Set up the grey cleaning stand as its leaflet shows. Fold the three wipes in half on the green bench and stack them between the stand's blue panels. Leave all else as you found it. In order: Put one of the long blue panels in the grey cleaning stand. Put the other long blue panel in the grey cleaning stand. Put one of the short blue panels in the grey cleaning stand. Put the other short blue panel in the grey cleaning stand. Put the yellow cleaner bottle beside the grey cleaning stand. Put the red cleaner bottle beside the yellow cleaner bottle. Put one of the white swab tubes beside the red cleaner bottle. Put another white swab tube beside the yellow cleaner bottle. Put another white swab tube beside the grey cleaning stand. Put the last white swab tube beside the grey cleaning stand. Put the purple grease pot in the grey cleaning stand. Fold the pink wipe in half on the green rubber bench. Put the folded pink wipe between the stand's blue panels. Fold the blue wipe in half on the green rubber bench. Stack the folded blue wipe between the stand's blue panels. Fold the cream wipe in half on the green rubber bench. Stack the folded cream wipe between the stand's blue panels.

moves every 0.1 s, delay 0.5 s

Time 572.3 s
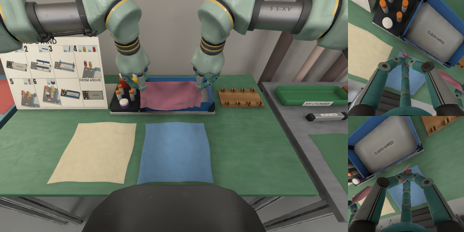C549 R526585361499597526551523417001t500491648i507506648m494506647e589526314 L472585360499597525549478585002t500506648i507493649m491493647e410528313 E500548

R513528511500502499500 L514528513500501501500
R508524515500502498500 L508524517501501501500
R502519521 L502520522
R500516526 L500516526501500501500
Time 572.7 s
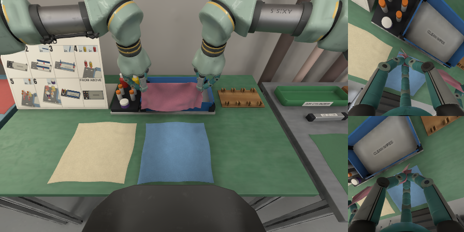C549 R528588361500597526551522417001t500491648i507506648m494506647e591529314 L474588361499597525549478584002t500506648i507493649m491493647e413530315 E500548

R499513529501500499500 L499514528
R500512528501500499500 L500512528
R500510526 L500511527501500501500
R500509525502501499500 L500509525
